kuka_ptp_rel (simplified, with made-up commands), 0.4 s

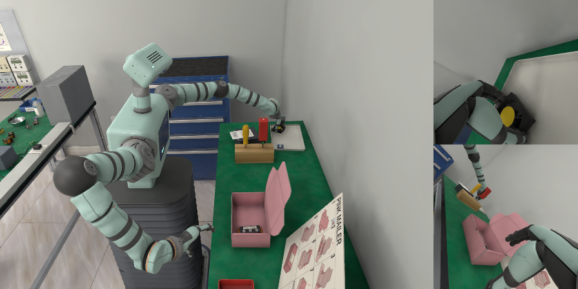R joints 37 129 -93 128 26 57 8, 265 -387 970, 35 35 -87, 61 61 50, 81, tips 13 -11 103, 18 88 105, 3 90 106. L joints 75 57 -95 46 84 -59 98, 628 515 847, 0 0 -100, -54 -84 0, 55, tips 13 -6 105, 17 -73 106, 3 -73 105. Torso joints 256. Base. Camera 389 -1016 1745, -7 84 -55, 100 4 -6

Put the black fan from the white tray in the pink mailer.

R: PTP_REL {A1 -0.01, A2 0.07, A3 -0.12, A4 0.04, A5 -0.05, A6 0.14, A7 -0.15}
L: PTP_REL {A1 4.52, A2 7.20, A3 1.26, A4 9.96, A5 1.29, A6 -6.85, A7 2.64}
L: GRIP(40.0)
